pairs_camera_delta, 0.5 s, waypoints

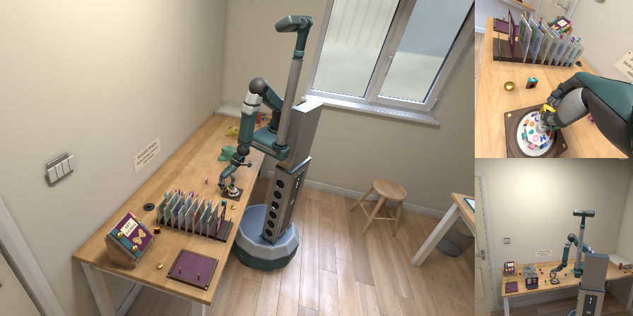R -57 172 1431, 1 95 32, -88 16 -45, 23, tips 17 25 124, 21 63 126, 5 63 125. Base. Camera 967, 9 -84 -53

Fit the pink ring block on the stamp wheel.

position x=-58 y=-47 z=+6 rotation rx=-4.6 ry=+9.5 rz=+5.3 grip=+8 thumb thumb_x=-1 thumb_y=-1 thumb_z=+0 index index_x=+0 index_y=+6 index_z=+0 middle middle_x=+0 middle_y=+6 middle_z=+0 | base forward=+0 left=+0 turn_left=+0.0
